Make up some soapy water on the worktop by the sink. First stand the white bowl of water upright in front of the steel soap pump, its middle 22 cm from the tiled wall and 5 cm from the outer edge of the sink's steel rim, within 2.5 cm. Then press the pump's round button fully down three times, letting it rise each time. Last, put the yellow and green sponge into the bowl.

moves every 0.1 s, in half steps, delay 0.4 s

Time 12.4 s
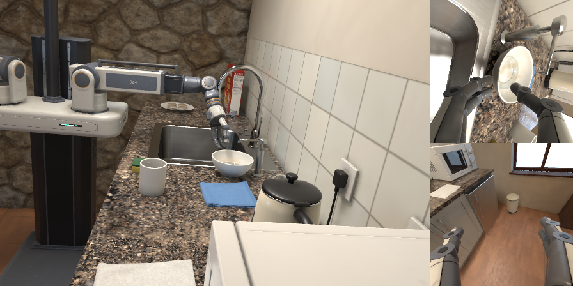C518 R309584447543549424412503452126t500425646i512574647m488574647e287556518 L521603566535575444522436427030t500524645i512478647m488477647e475558601

L565446454533504479500
L566446452535504480500
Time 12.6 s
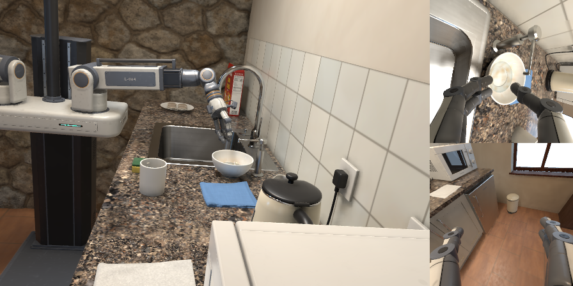C518 R309584447543549424412503452126t500425646i512574647m488574647e287556517 L525596564541577451515441421030t500524645i512478647m488477647e475552596

L568450454535504483500
L568458456533504487500
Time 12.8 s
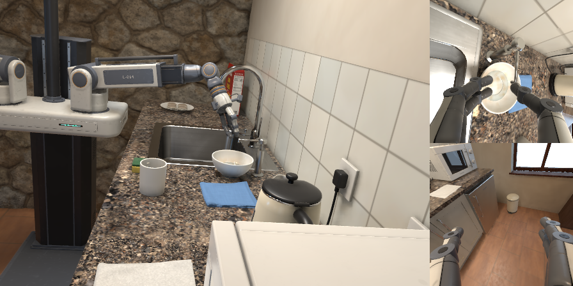C518 R309584447543549424412503452126t500425646i512574647m488574647e287556518 L530592560546578457511447416030t500524645i512478647m488477647e477549592

L564472464531502493500
L553492475525502496500
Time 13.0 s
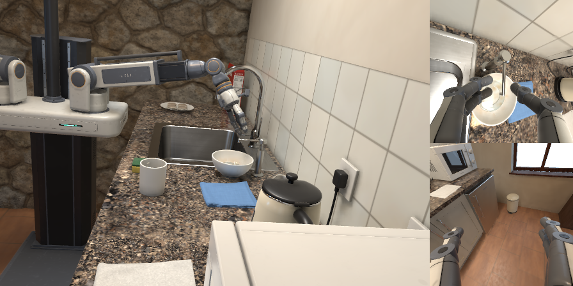C518 R309584447543549424412503452126t500425646i512574647m488574647e287556518 L537587556550579466506457410030t500524645i512478647m488477647e481544584

L539508484520502496500
L521510492511502497500
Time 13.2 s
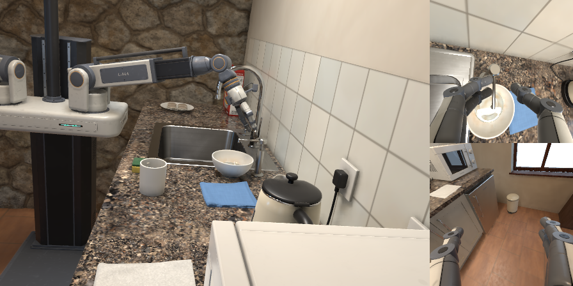C518 R309584447543549424412503452126t500425646i512574647m488574647e287556518 L544582551554580475503468405030t500524645i512478647m488477647e486539576

hold
hold
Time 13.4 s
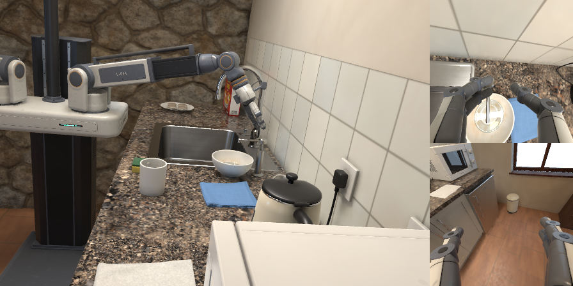C518 R309584447543549424412503452126t500425646i512574647m488574647e287556517 L551580548555582483502478402030t500524645i512478647m488477647e492536568

L497498503
hold
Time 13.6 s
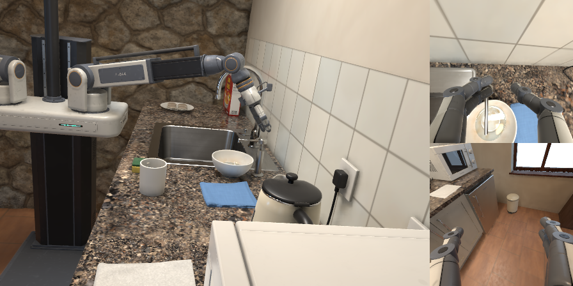C518 R309584447543549424412503452126t500425646i512574647m488574647e287556517 L555582546556582487501484401030t500524645i512478647m488477647e497536563

hold
L500514503
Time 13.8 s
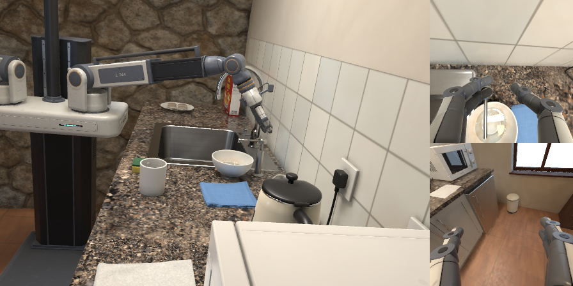C518 R309584447543549424412503452126t500425646i512574647m488574647e287556517 L555582546556582488500485401030t500524645i512478647m488477647e497537562

L499528504
L499538504
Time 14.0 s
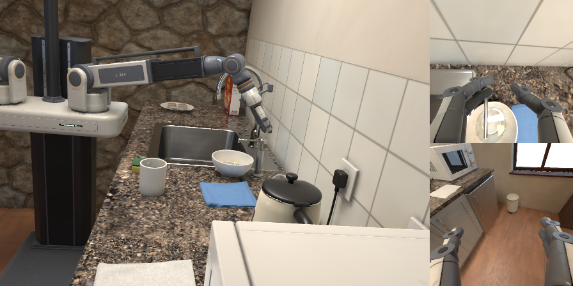C518 R309584447543549424412503452126t500425646i512574647m488574647e287556517 L555582546556582488500485401030t500524645i512478647m488477647e497537562

L499536501
L499538501
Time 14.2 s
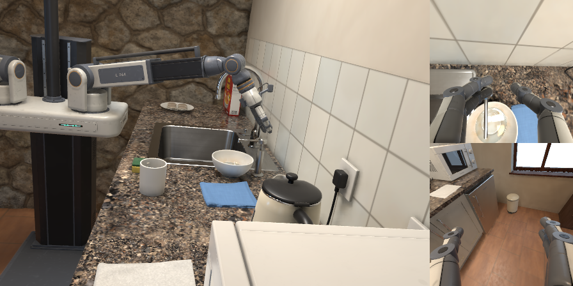C518 R309584447543549424412503452126t500425646i512574647m488574647e287556517 L555582546556582488500485401030t500524645i512478647m488477647e497537562

L497538500
L499534499
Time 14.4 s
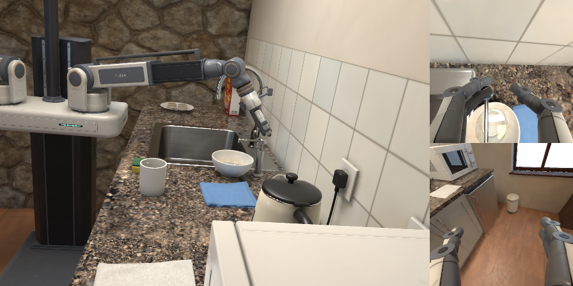C518 R309584447543549424412503452126t500425646i512574647m488574647e287556517 L555587547556582488500485401030t500524645i512478647m488477647e497541563

L498532496m500497502
Lm500495503
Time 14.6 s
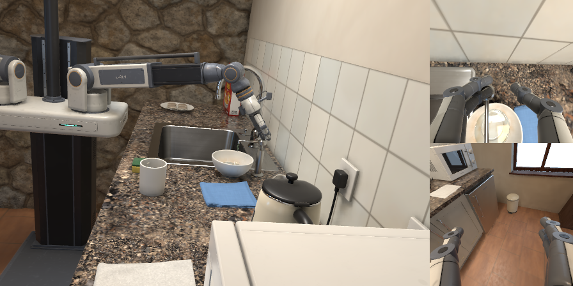C518 R309584447543549424412503452126t500425646i512574647m488574647e287556517 L555589547557582488500485401029t500524645i512478647m488478646e497543563

L497528492m500493504
Lm500491505
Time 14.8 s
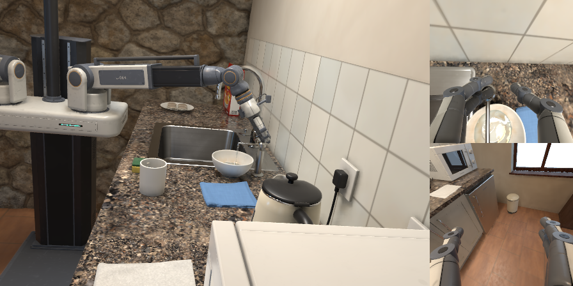C518 R308584447543549424412503452126t500425646i512574647m488574647e287556517 L555591548557581488500486401028t500524645i512478647m488480645e497545563

Lm500490506
Lm500489506
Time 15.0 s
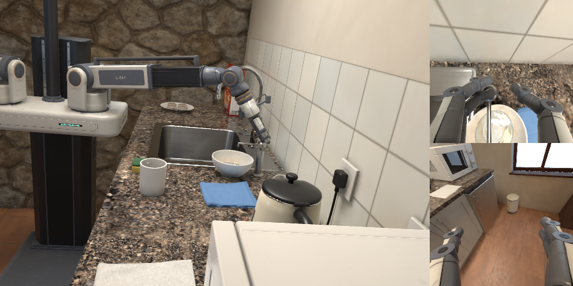C518 R308584447543549424412503452126t500425646i512574647m488574647e287556518 L555592548558581489500486401027t500524645i512478647m488482643e497546563

L497522492m500488507
L497502492m500487507
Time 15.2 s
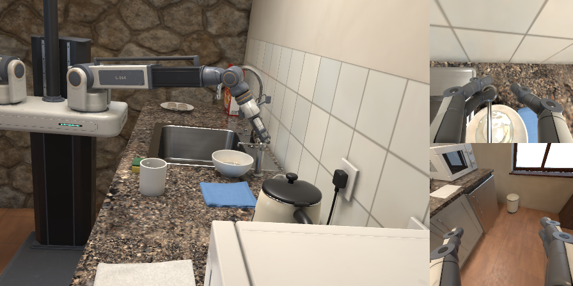C518 R308584447543549424412503452126t500425646i512574647m488574647e287557518 L555592548558581489500486401027t500524645i512478647m488482643e497546563

L498480493m500487507
L500468497m500488505
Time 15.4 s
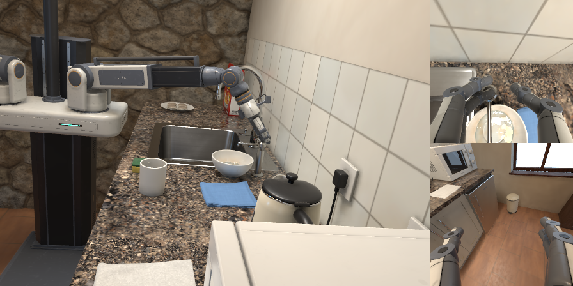C518 R308584447543549424412503452126t500425646i512574647m488574647e287557518 L555592548558581489500486401027t500524645i512478647m488482643e497546563

L501464501m500490503
L500478503
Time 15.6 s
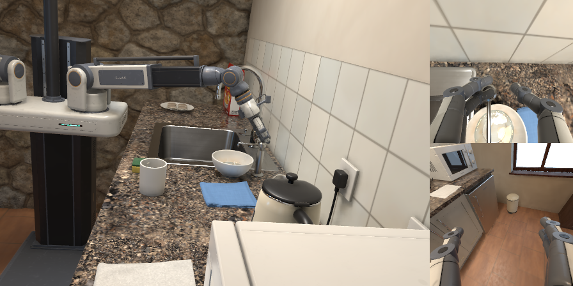C518 R308584447543549424412503452126t500425646i512574647m488574647e287557518 L555591547557581489500486401028t500524645i512478647m488479646e497545563

R499498501 L499492501m500499499
L499512501m500506497
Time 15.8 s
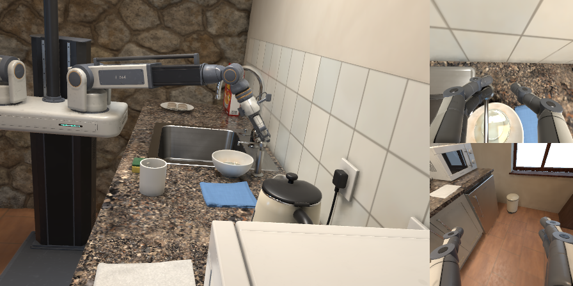C518 R308584447543549424412503452126t500425646i512574647m488574647e287557518 L555589546556582488500486401030t500524645i512478647m488477648e497544562

L499528501m500508497
L499536501m500507497
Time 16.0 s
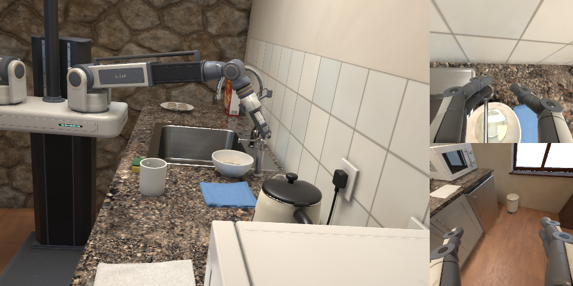C518 R309584447543549424412503452126t500425646i512574647m488574647e287556517 L555586547556582488500485401033t500524645i512478647m488470650e497541562

L497534500
L499530499m500503499
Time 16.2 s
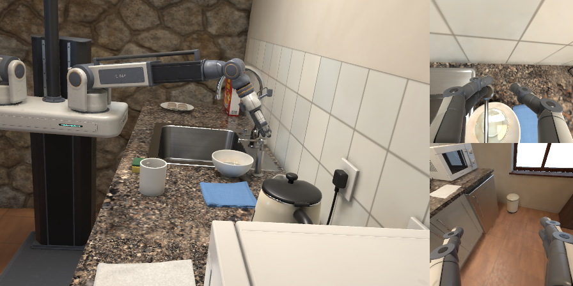C518 R309584447543549424412503452126t500425646i512574647m488574647e287556517 L555586547556582488501485401034t500524645i512478647m488469650e497540563

L498526496
hold
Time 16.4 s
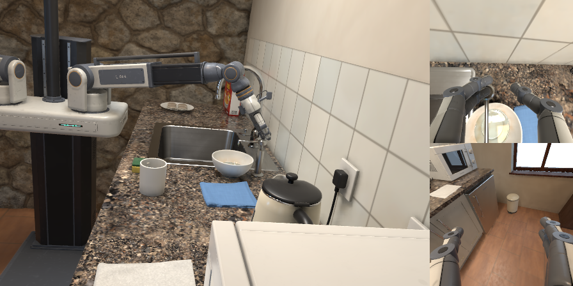C518 R309584447543549424412503452126t500425646i512574647m488574647e287556517 L555590547557582488500485401031t500524645i512478647m488475647e497544563

L498516493m500498503
L498498493m500497504
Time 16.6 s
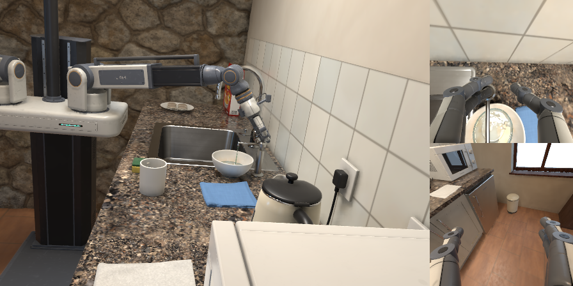C518 R308584447543549424412503452126t500425646i512574647m488574647e287556517 L555591547557581488500486401029t500524645i512478647m488478645e497545563

L498480493m500496504
L500466494m500496504
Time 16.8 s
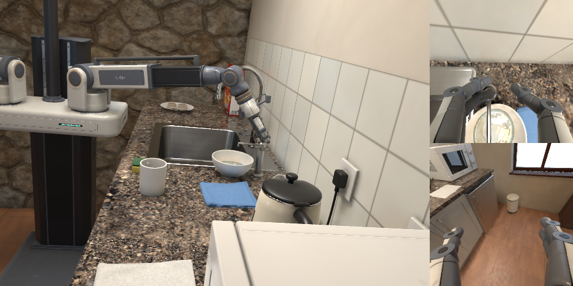C518 R308584447543549424412503452126t500425646i512574647m488574647e287556517 L555592548557581489500486401028t500524645i512478647m488480644e497545563

L501466499
L500476500
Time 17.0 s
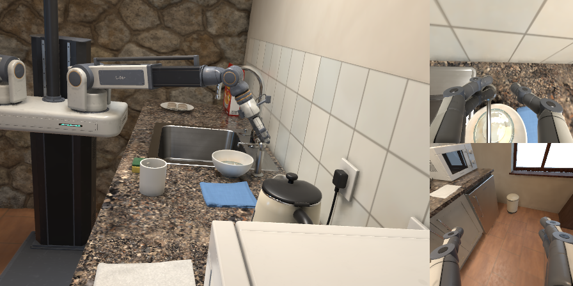C518 R308584447543549424412503452126t500425646i512574647m488574647e287557517 L555591547557582489500486401028t500524645i512478647m488479645e497545563

L499492501m500500499
L499512501m500501498
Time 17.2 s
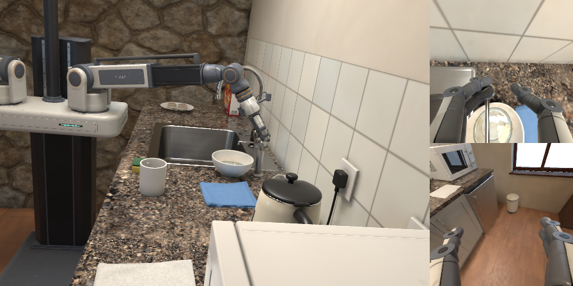C518 R308584447543549424412503452126t500425646i512574647m488574647e287557517 L555589547556582489500486401029t500524645i512478647m488478646e497543563

L499528501
L499536501m500501499
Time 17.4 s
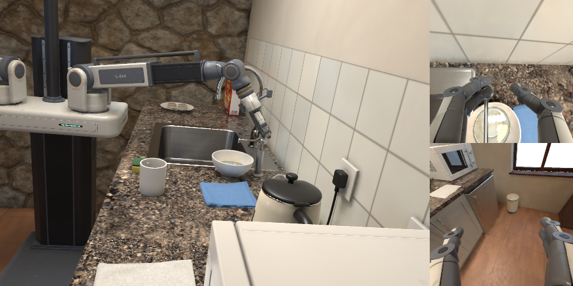C518 R309584447543549424412503452126t500425646i512574647m488574647e287556517 L555586547556582488500485401030t500524645i512478647m488476648e497541562

L499534501
L499528499
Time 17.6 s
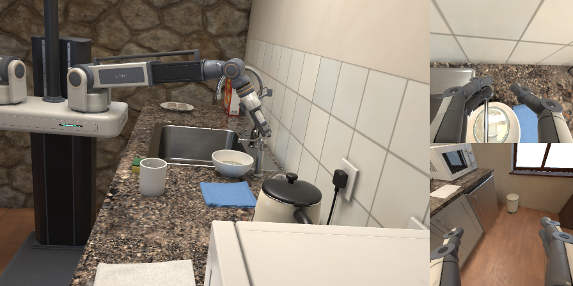C518 R309584447543549424412503452126t500425646i512574647m488574647e287556517 L555586547556582488500485401030t500524645i512478647m488476648e497540563

L497524497
L498522496m500497502
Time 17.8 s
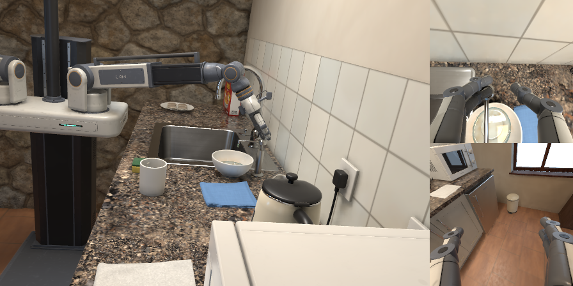C518 R309584447543549424412503452126t500425646i512574647m488574647e287556517 L555589547556582488500485401030t500524645i512478647m488477646e497542563

Lm500496503
Lm500494504
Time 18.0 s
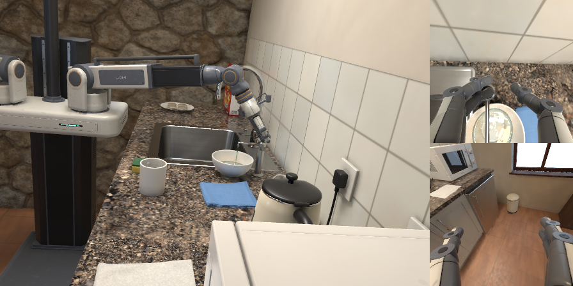C518 R308584447543549424412503452126t500425646i512574647m488574647e287556517 L555591547557581488500485401029t500524645i512478647m488479645e497545563

hold
Lt500501500i500498500m500491505
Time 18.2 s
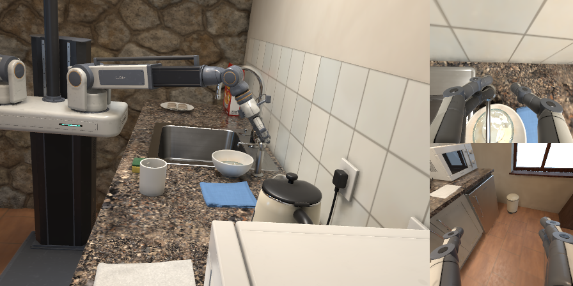C518 R308584447543549424412503452126t500425646i512574647m488574647e287556517 L555592548557581488500486401028t500524645i512478647m488480644e497545563

L498504493t500510500i500490500m500481505
L497480494t500518501i500482500m500469504
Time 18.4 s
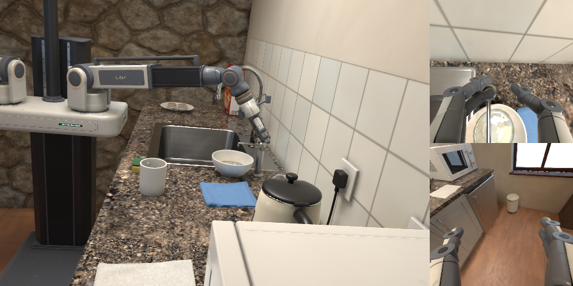C518 R308584447543549424412503452126t500425646i512574647m488574647e287556517 L555592548557581489500486401028t500524645i512478647m488481644e497546563

L493456496t500525500i500475500m500456500
L486440501t500522500i500477500m500452496
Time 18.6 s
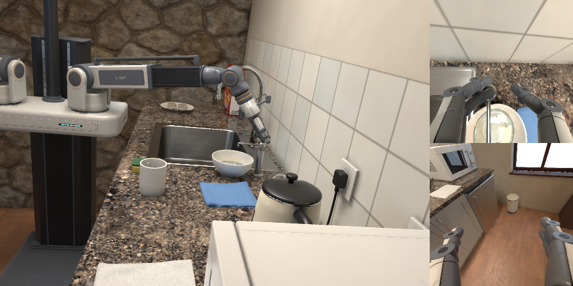C518 R308584447543549424412503452126t500425646i512574647m488574647e287557517 L555592548557581489500486401028t500524645i512478647m488481644e497546563

L459450500499500504500m500462492
L423472494500500508500m500497498
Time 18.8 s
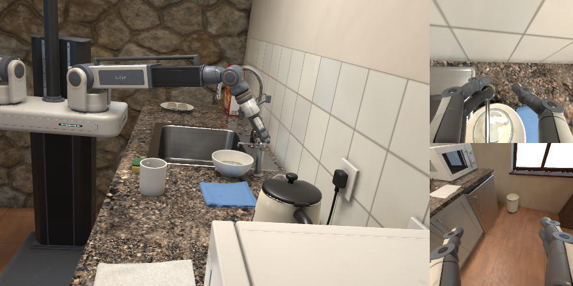C518 R308584447543549424412503452126t500425646i512574647m488574647e287557517 L555591547557582488500486401036t500528645i512473647m488477646e497545563

L399498491501500517500m500513502
L395512490502500524500m500518504
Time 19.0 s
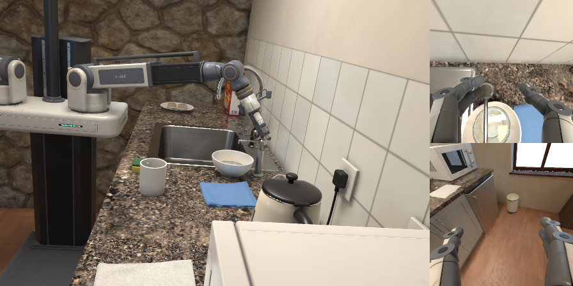C518 R308584447543549424412503452126t500425646i512574647m488574647e287557517 L554586546556582488500486401071t500543646i512459647m488451648e497541562

L396518491504500528500
L396522491504500531500m500506501
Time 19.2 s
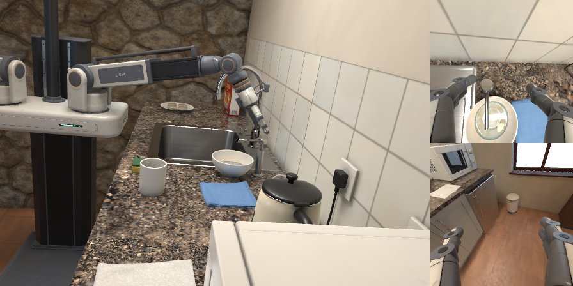C518 R309584447543549424412503452126t500425646i512574647m488574647e287556517 L550582546555583488501485401096t500552646i512449647m488429643e494537562

L396522491504498531500
L396524491504498531500
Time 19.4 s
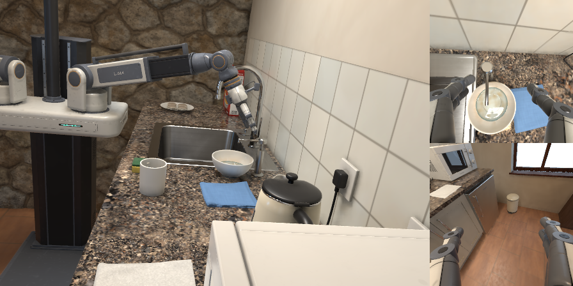C518 R309584447543549424412503452126t500425646i512574647m488574647e287556517 L536583545548587489502486401091t500553646i512448647m488442646e484535562

L396524491504500531500
L396524491504500531500
